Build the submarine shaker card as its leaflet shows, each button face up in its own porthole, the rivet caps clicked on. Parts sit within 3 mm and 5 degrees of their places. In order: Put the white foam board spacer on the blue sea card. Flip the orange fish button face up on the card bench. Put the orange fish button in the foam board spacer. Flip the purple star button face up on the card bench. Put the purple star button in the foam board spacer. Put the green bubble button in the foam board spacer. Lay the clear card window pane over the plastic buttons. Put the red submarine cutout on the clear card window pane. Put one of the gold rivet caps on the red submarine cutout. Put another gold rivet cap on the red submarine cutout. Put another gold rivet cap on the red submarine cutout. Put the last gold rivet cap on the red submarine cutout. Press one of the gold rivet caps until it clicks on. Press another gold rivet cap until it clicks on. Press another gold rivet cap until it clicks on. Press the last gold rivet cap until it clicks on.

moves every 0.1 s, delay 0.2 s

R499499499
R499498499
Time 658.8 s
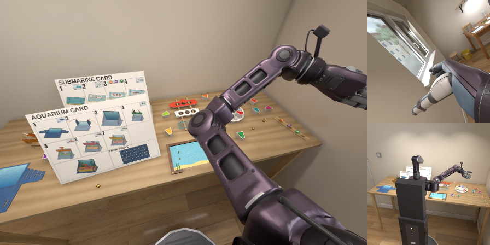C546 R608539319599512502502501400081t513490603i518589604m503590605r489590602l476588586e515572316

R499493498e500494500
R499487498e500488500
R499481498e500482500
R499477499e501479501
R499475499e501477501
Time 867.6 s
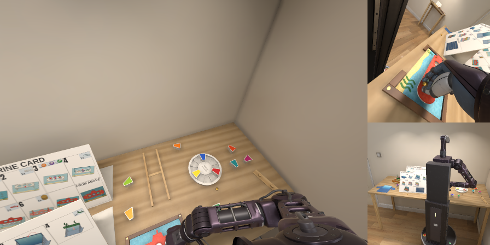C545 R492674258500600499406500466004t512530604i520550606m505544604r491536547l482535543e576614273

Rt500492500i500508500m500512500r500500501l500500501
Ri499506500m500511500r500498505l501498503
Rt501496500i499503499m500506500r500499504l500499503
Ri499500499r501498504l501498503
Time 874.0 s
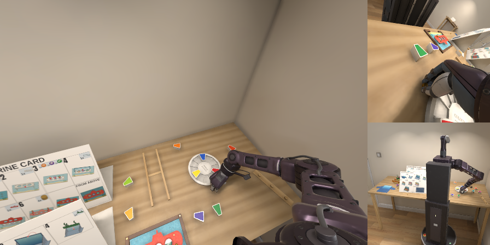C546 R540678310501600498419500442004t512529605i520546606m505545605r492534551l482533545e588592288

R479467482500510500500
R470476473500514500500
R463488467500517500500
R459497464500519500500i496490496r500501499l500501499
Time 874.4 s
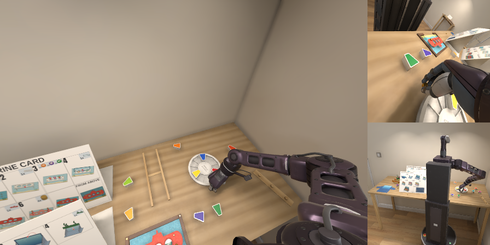C546 R535668306501600499415500448003t512529605i521545606m505545605r492535548l482534544e593585286

R456499463500520500500
R456500462499520500500
R457500462499519501500
R457500463500519501500
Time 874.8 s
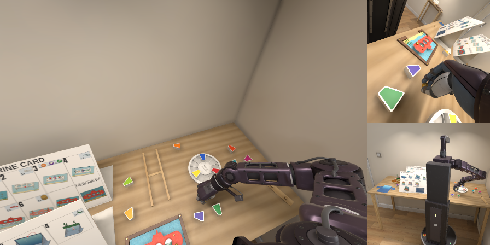C546 R519665292501600499404501471004t512529605i521546606m505545605r492536548l482535543e594587284

R457500464500520500500
R459503466501520500500
R462508469501517500500
R470513475501513500500
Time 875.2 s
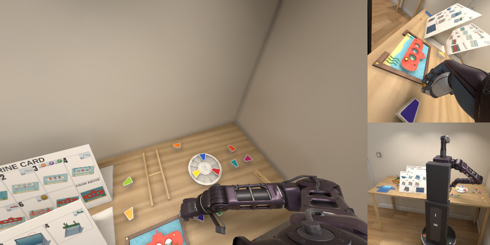C546 R502665276500600497400500498004t512529605i521546606m505545605r492536548l482535543e588602276

R480516484500507500500
R489514492500503500500
Rt504517494i497488496
R499502499
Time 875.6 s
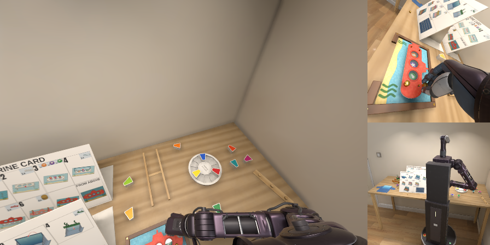C545 R490670266500600498401500517004t512529605i521546606m505545605r492536548l482535543e579616264

hold
hold
R499500500
hold
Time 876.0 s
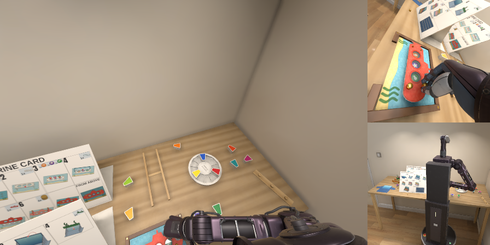C545 R489672265500600498402500518003t513529605i522545606m505545605r492536548l482535543e577617262

hold
Ri495488495m500495498
hold
hold
hold
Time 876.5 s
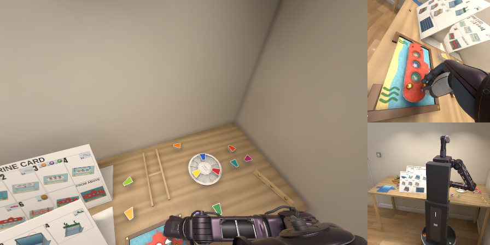C545 R489672265500600498402500518004t513529605i521546606m505545605r492536548l482535543e577617262

R500501501
R500502502
R500503502
R499504501
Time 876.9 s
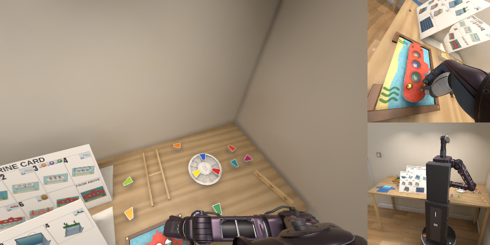C545 R489672265500600498402500518004t514529605i519547607m506544605r492536548l482535543e577617262

R499504500
R499503499
R499503500t501517494i499487495m499496498
R499502500
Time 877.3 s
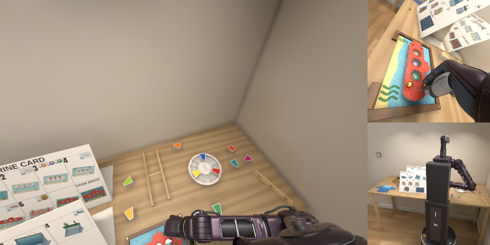C545 R489673266500600498402500518004t514529605i519547607m506544605r492536548l482535543e577617263

R499501500t500517494i498486494
hold
hold
Rt504517494i496489495
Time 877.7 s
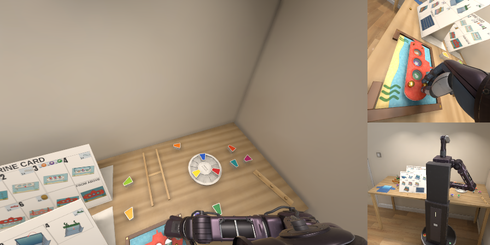C545 R489674265500600498402500518003t512529605i521545606m505544605r492536548l482535543e577617262

Rt504513496i497492497m500497499
Rt502504499i498498499m500499499
Rt500499500i500502500m500501500
Rt500497500i500503500m500503500
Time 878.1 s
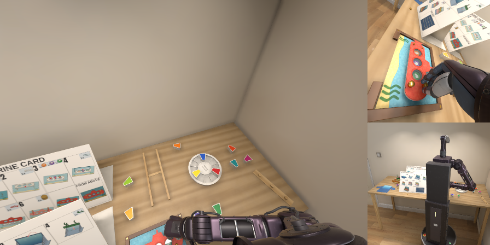C545 R489674265500600498402500518002t510530605i522544605m505545605r492536548l482535543e577617262

Rt500495500i500504500m500505500
Rt501491499i499513499m500511500r500500501l500500502
Rt502494499i499510499m500509500r500498505l500499503
Rt502498500i498506500l500498505
